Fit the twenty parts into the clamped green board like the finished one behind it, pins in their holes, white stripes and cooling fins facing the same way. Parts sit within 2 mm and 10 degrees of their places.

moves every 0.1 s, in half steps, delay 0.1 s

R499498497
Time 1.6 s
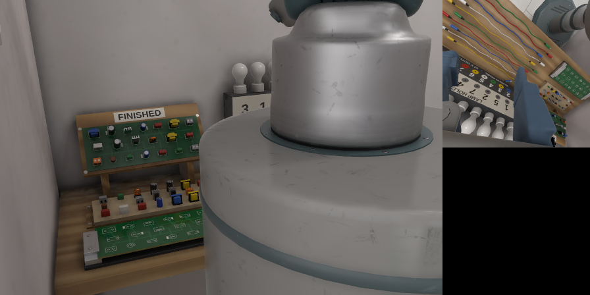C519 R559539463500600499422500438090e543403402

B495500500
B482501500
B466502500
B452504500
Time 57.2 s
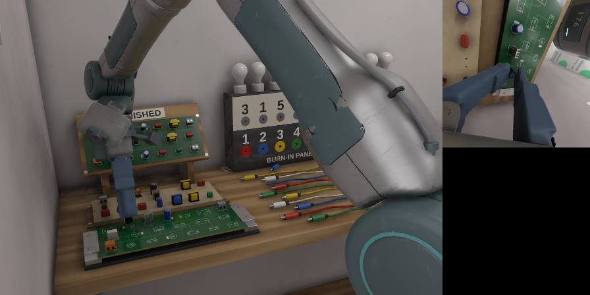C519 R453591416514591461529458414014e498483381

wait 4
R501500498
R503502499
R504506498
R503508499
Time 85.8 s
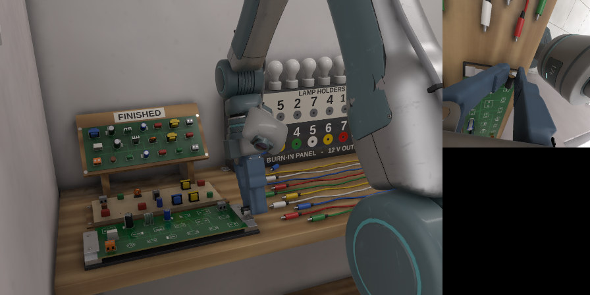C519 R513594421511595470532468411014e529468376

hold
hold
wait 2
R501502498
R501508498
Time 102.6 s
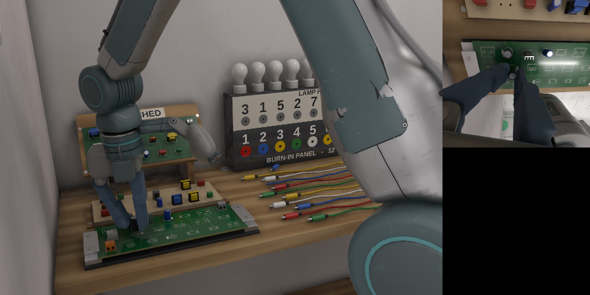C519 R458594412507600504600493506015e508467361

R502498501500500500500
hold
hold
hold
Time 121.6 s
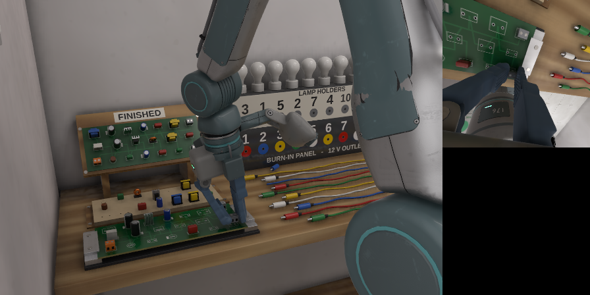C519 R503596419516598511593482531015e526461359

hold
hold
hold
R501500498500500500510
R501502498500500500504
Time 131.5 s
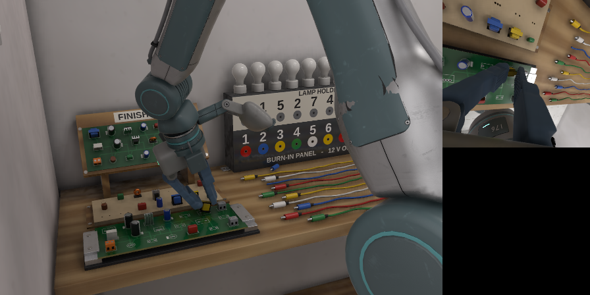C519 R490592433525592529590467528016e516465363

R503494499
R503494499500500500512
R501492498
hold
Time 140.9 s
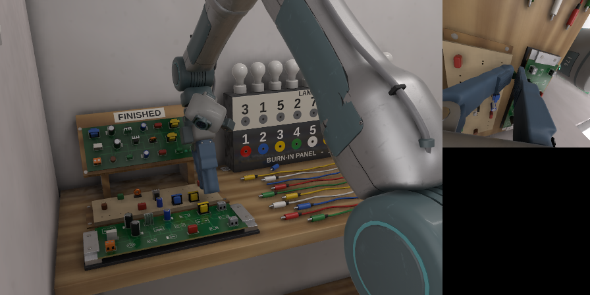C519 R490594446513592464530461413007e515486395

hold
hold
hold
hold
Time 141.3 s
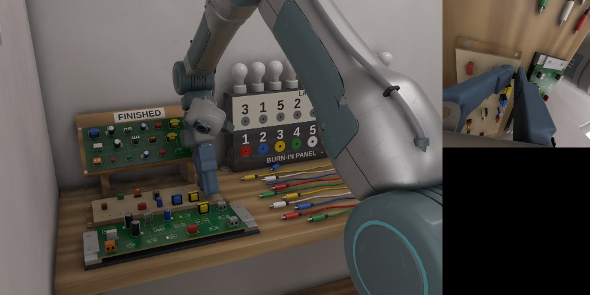C519 R490596449513593464530462412007e515488397

hold
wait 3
R502486485
R503476467
R506464439500502500500
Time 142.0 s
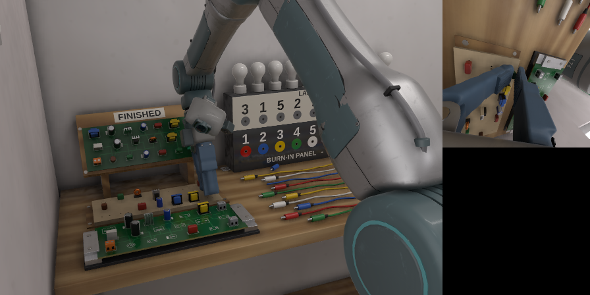C519 R490595448513593464530462412007e515488397

R507464416
R508472403498502499500
R507488397
R508508398
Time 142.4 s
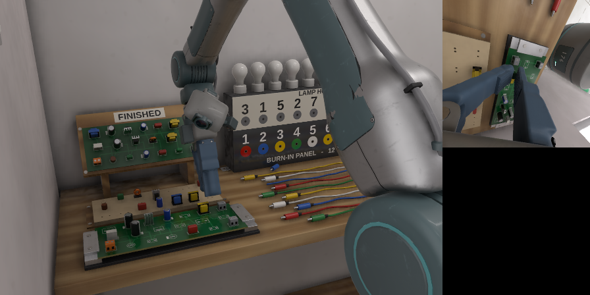C519 R491590431512593464529462412007e518477386

R509520406498502499500
R506524427
R503522451
R502512476498500499500
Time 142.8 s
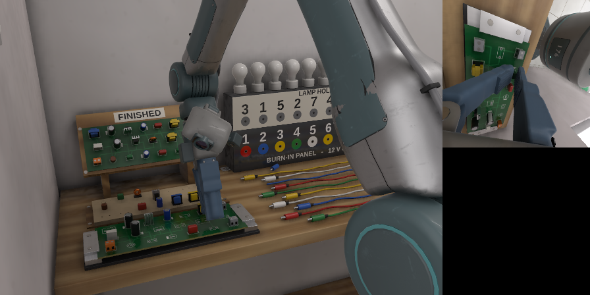C519 R492594415513592464528462412007e519471377

hold
R501498498
hold
hold
hold
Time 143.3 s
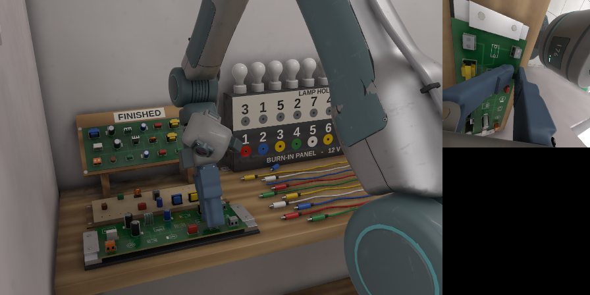C519 R492595413513592463528461412007e518471376

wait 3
R501500498
R501504498
R501506498
R501504498
hold
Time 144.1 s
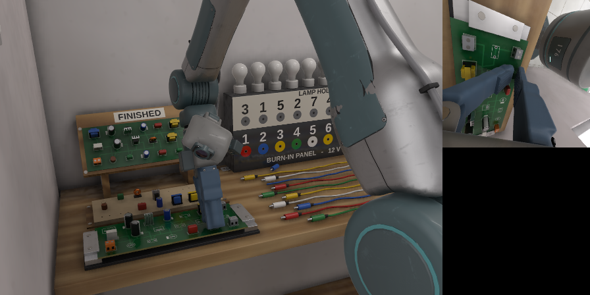C519 R492596413513592463528461412007e518471377

hold
R501500498
R501502498
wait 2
R501498498
R501496498
R499494497
R499496495499500497500
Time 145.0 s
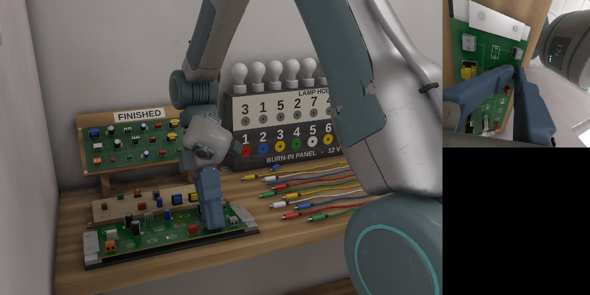C519 R492596413513592463528461412007e518471377

R499500495
R499506497
hold
hold
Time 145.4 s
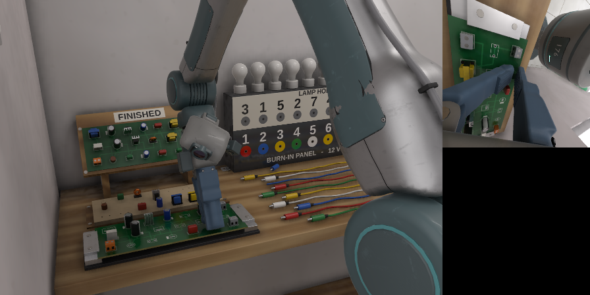C519 R492596412514592462528460413007e517472377

R501498498
R501496498
R501494498502500501500
R503496499501500503500
R503500499
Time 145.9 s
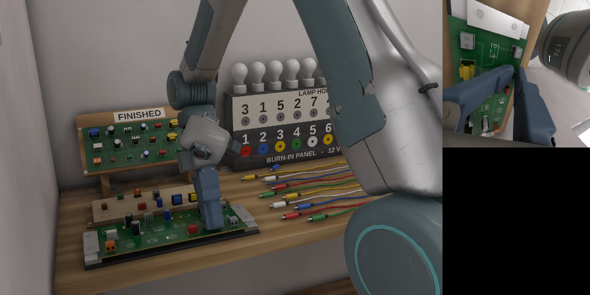C519 R492596412514592463528460413007e517471377

R503506499
hold
hold
R501498498
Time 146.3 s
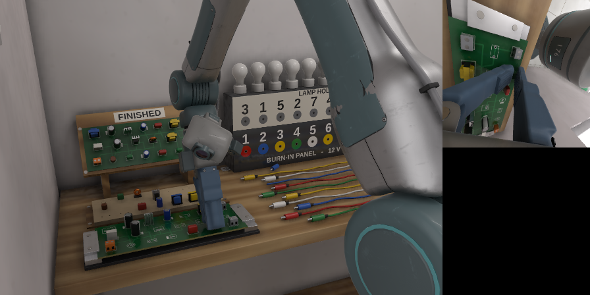C519 R492596413513592463528460413007e518471377

R499496497
R498494496
R498496496
R498500499
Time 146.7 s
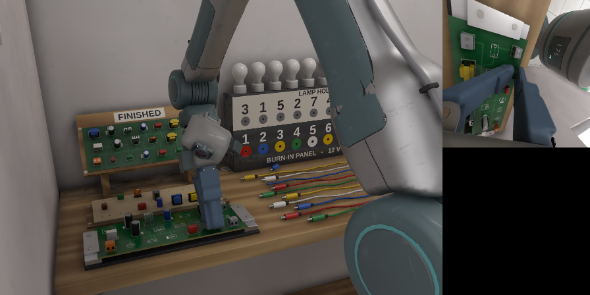C519 R492596412513592463528460413007e518471377

R498506499
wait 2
R499498497
R500494500
R500484507
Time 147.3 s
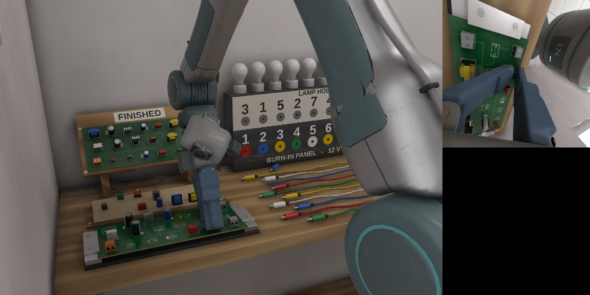C519 R492596412513592463528460413007e517471377

R501474519
R497468540
R496468558
R495478576502498501500
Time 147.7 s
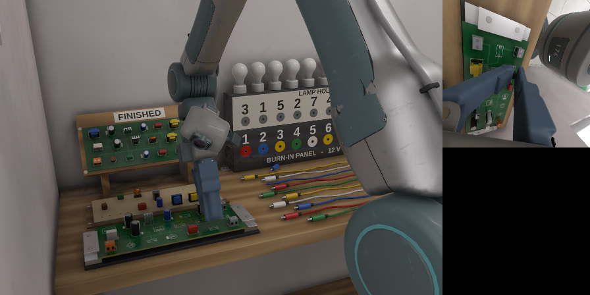C519 R492592416513592463528460413007e518471377

R495490583
R494500585
R494504585502500501500
R496516579
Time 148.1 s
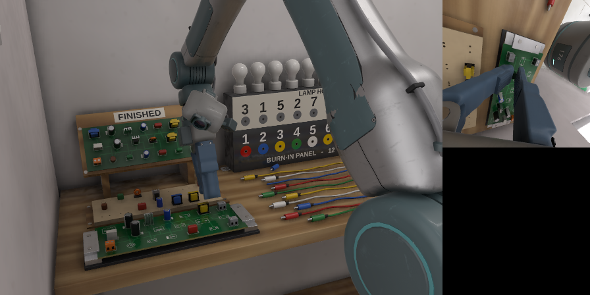C519 R491590433513592463529461413007e517477386

R496526570503498502500
R497532549
R498524531
R499514513
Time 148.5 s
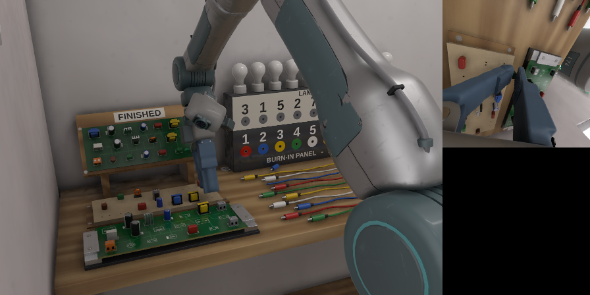C519 R490594447512592464530462413007e515486396

hold
R499498497
hold
hold
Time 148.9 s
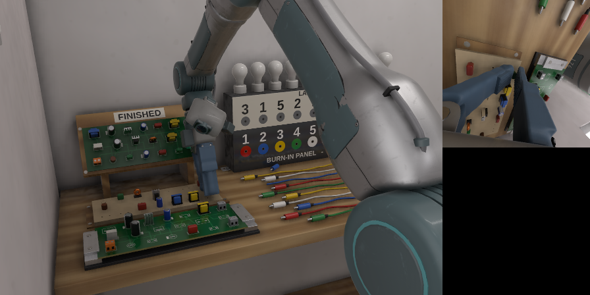C519 R490596449512593464530462412007e515488397

hold
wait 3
R502486485
R503476467501500498500
R505464440499500497500
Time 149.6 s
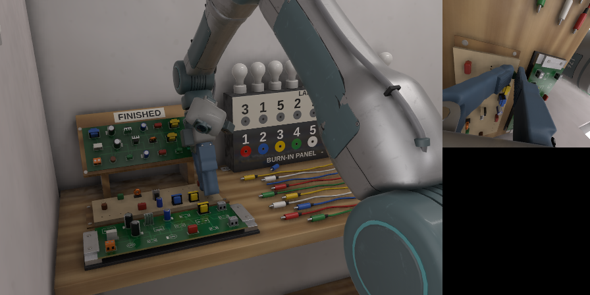C519 R490595448512593464530462412007e515488397

R506464418
R508472403499502497500
R509488394498502496500
R508508396
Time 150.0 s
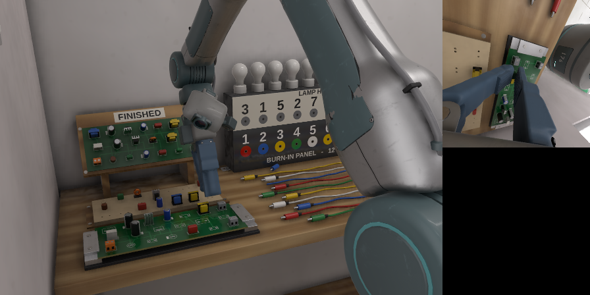C519 R491590431514592464529462412007e517477386

R509520406497500498500
R507524428
R505522452
R502512476
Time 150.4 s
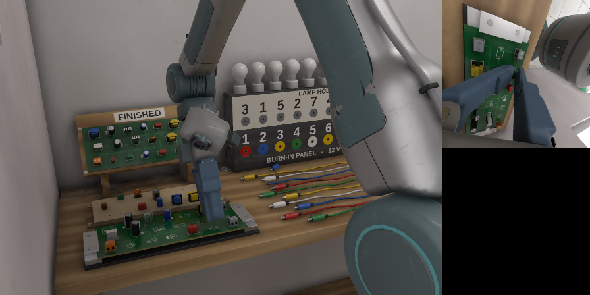C519 R492594415515592463528460413007e518471377

hold
R501498498
hold
hold
hold
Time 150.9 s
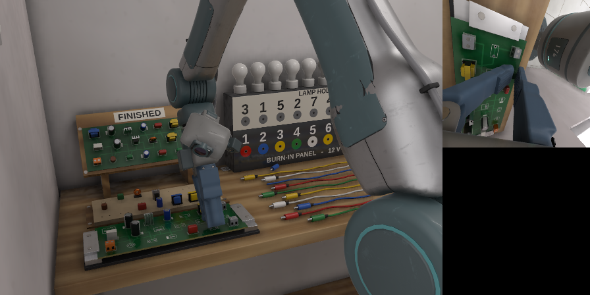C519 R493595413515592463528460413007e518471377

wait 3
R500500500498502499500
R500504500
R500506500
R501504498
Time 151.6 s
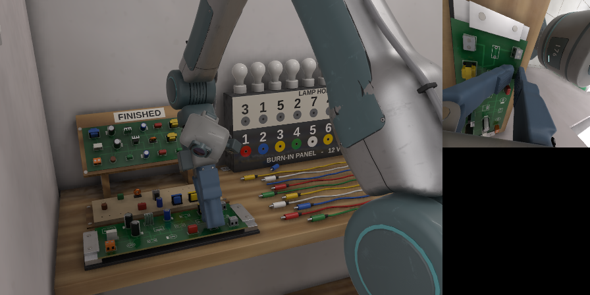C519 R492596413515591462527459413007e517472378

hold
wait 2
R502502497
hold
hold
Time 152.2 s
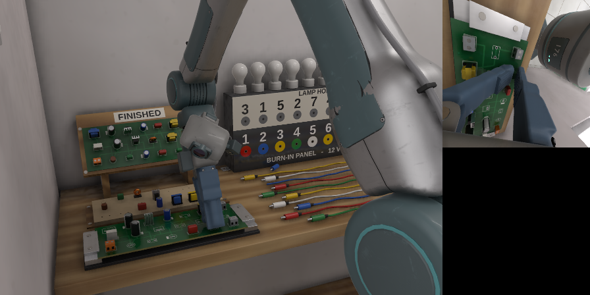C519 R492596413515591462527459413007e517472378

R501498498
R499496497
R500494496501500498500
R500496496501498498500
R500500496501498498500
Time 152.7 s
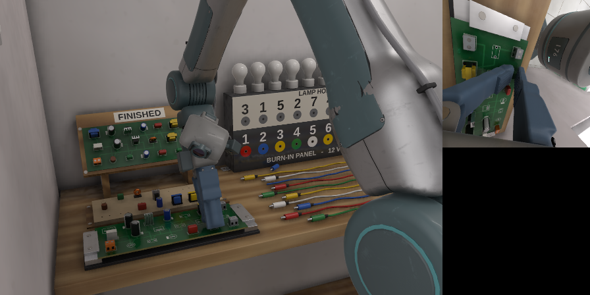C519 R492596413515591462527459413007e517472378

R501506498
hold
hold
hold
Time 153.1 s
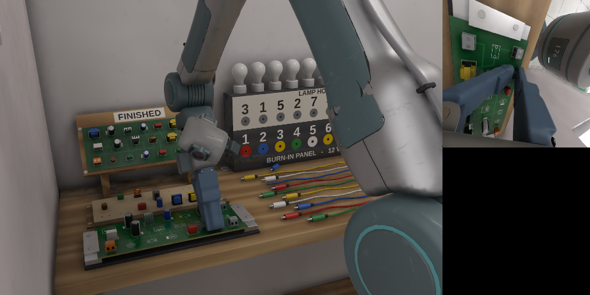C519 R492597413516591462527459413007e516472378

R501500498
R501504498
hold
hold
hold
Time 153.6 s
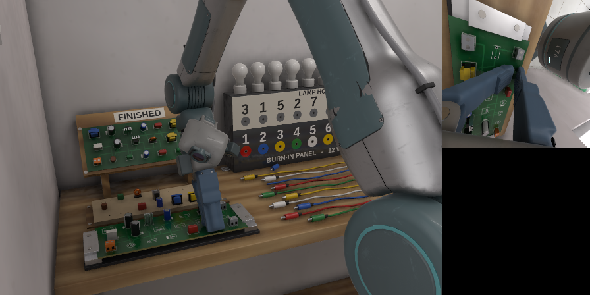C519 R492597413516591462528459413007e516473378

R500498496500500500503
hold
hold
hold
R501500498
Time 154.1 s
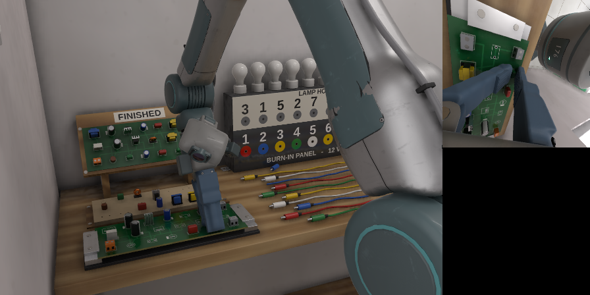C519 R492597412516591462528459413010e516472378

hold
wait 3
R501488498
R500476500
R489464515506500501500
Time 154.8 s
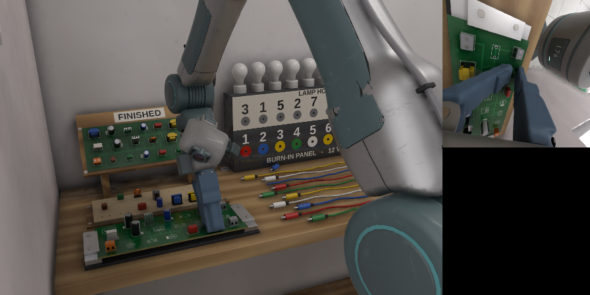C519 R492597412516591462528459413010e516472378

R475464534511500504510
R454474566520500509500
R439488592528498512500
R429500605533498515500
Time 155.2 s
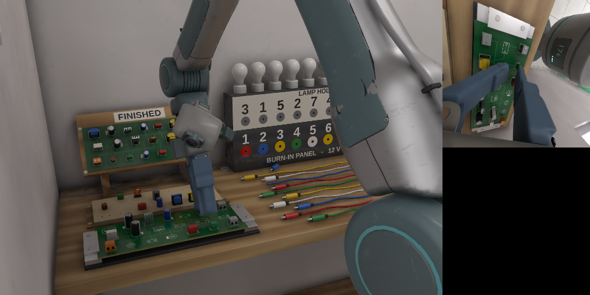C519 R488591419514594469529466410020e517471376

R429506602533498515500
R443510582527498513500
R461512558520498509500
R481508528
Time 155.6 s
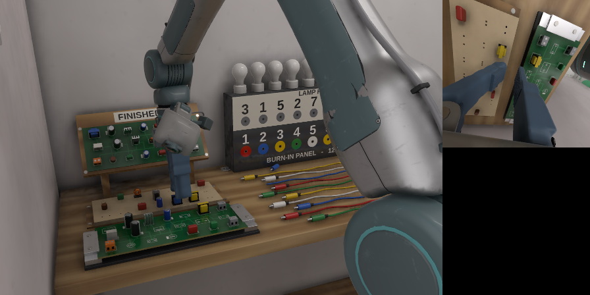C519 R475592439506599489532488406021e513475380

R495502509505500503500
hold
hold
hold
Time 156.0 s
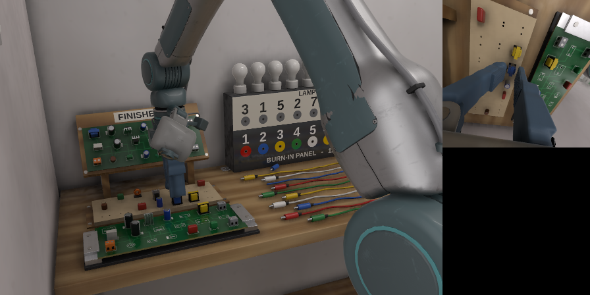C519 R472593443503600494532493406020e512476381

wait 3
R500508500
R498520499
R498526499
R501520498
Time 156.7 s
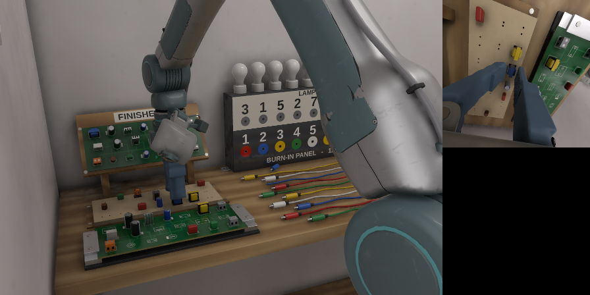C519 R472595443503600494532493406021e512476381

R501510498
R501502498
hold
R501498498500500500489
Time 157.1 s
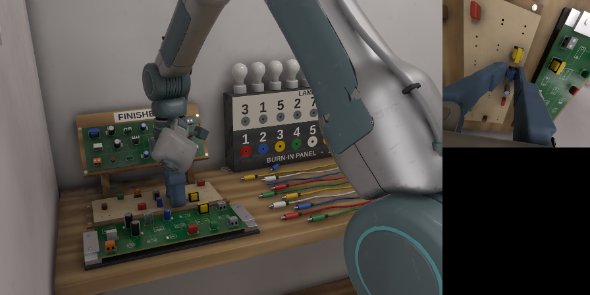C519 R472599443503600494532493406021e511478383

hold
hold
hold
hold
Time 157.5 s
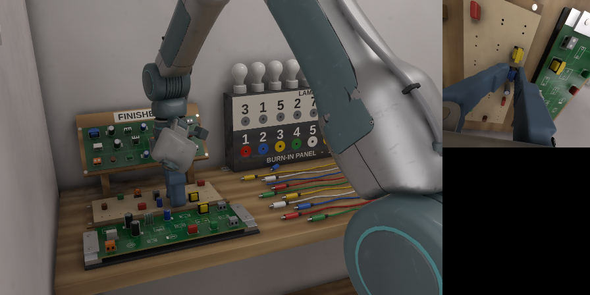C519 R472599443503600493532493406015e511478383

hold
R501486498
R498474496
R491460488
R481456477
R465462461
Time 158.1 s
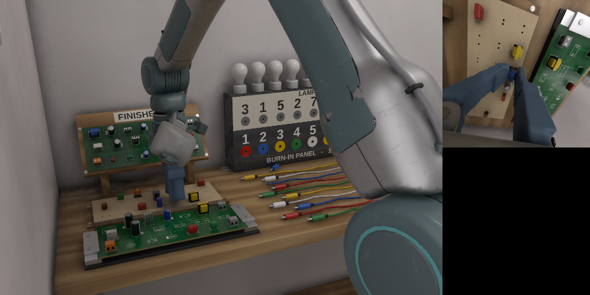C519 R471595442503600493532493406015e512476381

R451476448
R443490439
R438494436
R436496435
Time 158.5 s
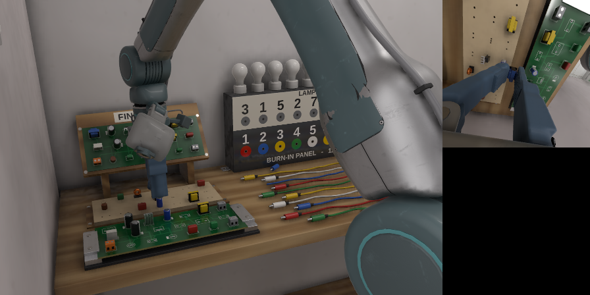C519 R463590434504600494532493406015e509473375

R439498434
R441500438
R446502443
R457512454
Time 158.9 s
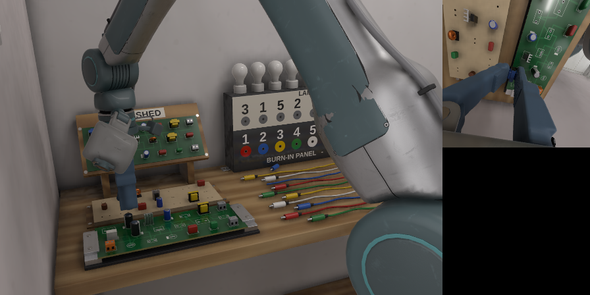C519 R450589421504600494532493406015e504473369

R473520468
R487524483
R494520494
R501512498
